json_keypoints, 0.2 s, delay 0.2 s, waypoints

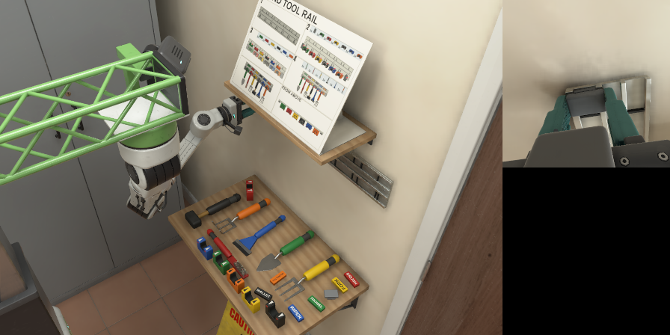R 856 326 400, 100 2 0, 0 0 100, 45. Base. Camera 55 -841 1375, 41 61 -68, 83 -56 0
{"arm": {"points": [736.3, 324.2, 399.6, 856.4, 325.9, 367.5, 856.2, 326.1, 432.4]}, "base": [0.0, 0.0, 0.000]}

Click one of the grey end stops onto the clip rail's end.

{"arm": {"points": [736.4, 323.9, 399.6, 856.5, 325.7, 361.0, 856.3, 325.9, 438.9]}, "base": [-0.2, 0.0, 0.000]}
